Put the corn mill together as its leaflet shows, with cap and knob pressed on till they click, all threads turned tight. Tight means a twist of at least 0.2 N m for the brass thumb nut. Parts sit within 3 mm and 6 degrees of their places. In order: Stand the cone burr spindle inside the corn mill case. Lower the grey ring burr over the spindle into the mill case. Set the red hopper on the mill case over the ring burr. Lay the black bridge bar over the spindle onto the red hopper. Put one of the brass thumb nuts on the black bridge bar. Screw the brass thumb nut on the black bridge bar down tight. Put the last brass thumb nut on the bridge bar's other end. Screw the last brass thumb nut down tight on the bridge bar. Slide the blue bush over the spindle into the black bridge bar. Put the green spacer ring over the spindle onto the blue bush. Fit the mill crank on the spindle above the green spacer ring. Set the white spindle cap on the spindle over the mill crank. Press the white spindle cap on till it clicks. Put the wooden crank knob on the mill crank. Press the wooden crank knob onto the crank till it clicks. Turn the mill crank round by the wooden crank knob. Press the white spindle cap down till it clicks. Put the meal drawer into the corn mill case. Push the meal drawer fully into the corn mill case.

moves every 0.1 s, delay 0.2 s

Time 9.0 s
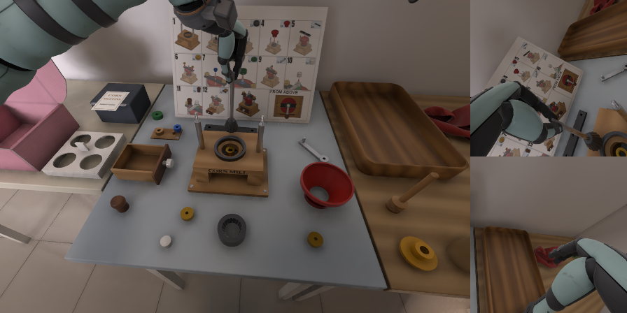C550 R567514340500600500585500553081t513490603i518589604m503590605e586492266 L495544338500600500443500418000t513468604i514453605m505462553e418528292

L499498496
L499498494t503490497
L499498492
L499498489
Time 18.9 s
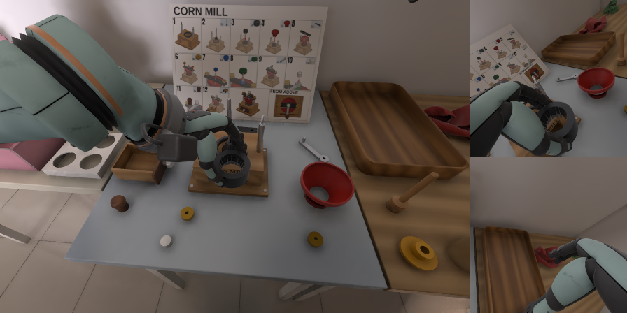C550 R567514340500600500585500553081t513490603i518589604m503590605e586492266 L494554299533593486462500407050t513489605i519426607m505428606e399531285

L498470530500482500500
L498475532500482500500
L499480536501482500500
L499490534501483500500
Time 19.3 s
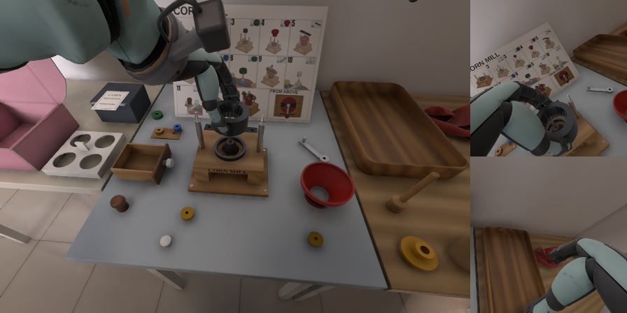C550 R567514340500600500585500553081t513490603i518589604m503590605e586492266 L494541312536593495490499401050t513489605i519426607m505428606e405520285

L499505525501485500500
L499517514501490500500
L499525505501495500500
L499529500e498523507
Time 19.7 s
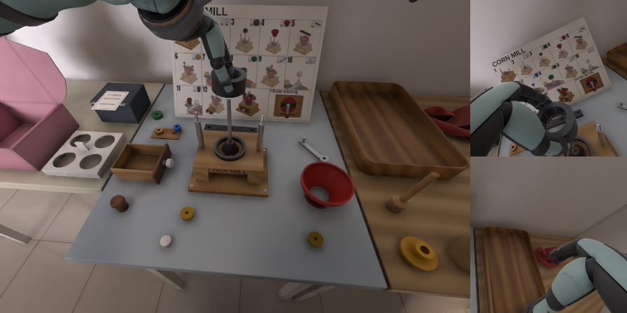C550 R567514340500600500585500553081t513490603i518589604m503590605e586492266 L493540325536593504513499401050t513489605i519426607m505428606e410519287

L500530498e497523506
L500529499
L500529498
L500528498
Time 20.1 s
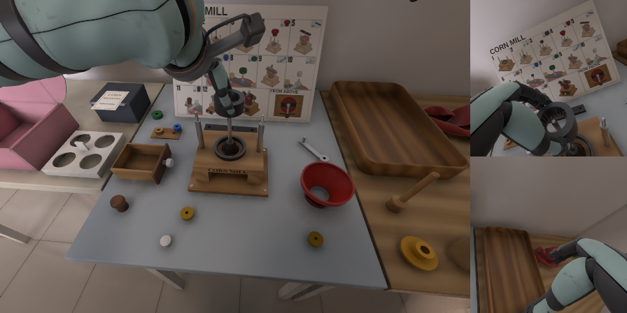C550 R567514340500600500585500553081t513490603i518589604m503590605e586492266 L494554327536593506516500401050t513489605i519426607m505428606e409527289

L500523499
L499518499
L499513498
L499508498
